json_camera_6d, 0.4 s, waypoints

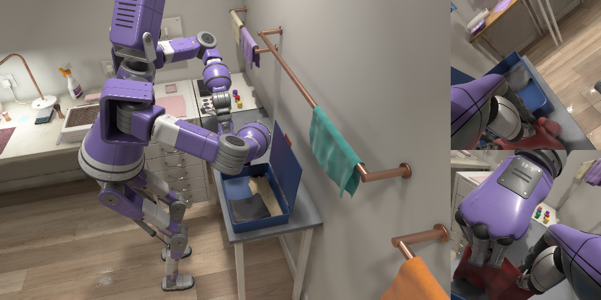R 81 -7 1388, -5 68 73, -18 -72 67, 0, tips 15 35 125, 21 50 126, 4 50 125, -12 47 122. L 2 5 1381, 7 68 73, -18 -71 68, 0, tips 14 -35 125, 22 -49 125, 3 -50 126, -13 -48 122. Base. Camera 1757, -6 -75 -65
{"right": {"position": [0.081, -0.007, 1.388], "rotation": [-0.982, 0.099, -0.159, -0.181, -0.722, 0.668], "gripper": 0.000, "thumb": [0.015, 0.035, 0.125], "index": [0.021, 0.050, 0.126], "middle": [0.004, 0.050, 0.125], "ring": [-0.012, 0.047, 0.122]}, "left": {"position": [0.002, 0.005, 1.381], "rotation": [-0.981, 0.182, -0.071, -0.182, -0.715, 0.675], "gripper": 0.000, "thumb": [0.014, -0.035, 0.125], "index": [0.022, -0.049, 0.125], "middle": [0.003, -0.050, 0.126], "ring": [-0.013, -0.048, 0.122]}, "base": [0.000, 0.000, 0.000]}

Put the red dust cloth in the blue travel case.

{"right": {"position": [0.109, 0.115, 1.321], "rotation": [-0.979, 0.119, -0.167, -0.186, -0.859, 0.477], "gripper": 0.000, "thumb": [0.016, 0.045, 0.122], "index": [0.020, 0.042, 0.123], "middle": [0.004, 0.048, 0.125], "ring": [-0.012, 0.046, 0.122]}, "left": {"position": [0.028, 0.127, 1.313], "rotation": [-0.983, 0.175, -0.063, -0.183, -0.853, 0.488], "gripper": 0.000, "thumb": [0.016, -0.049, 0.121], "index": [0.021, -0.043, 0.123], "middle": [0.004, -0.046, 0.124], "ring": [-0.012, -0.048, 0.122]}, "base": [0.000, 0.000, 0.000]}
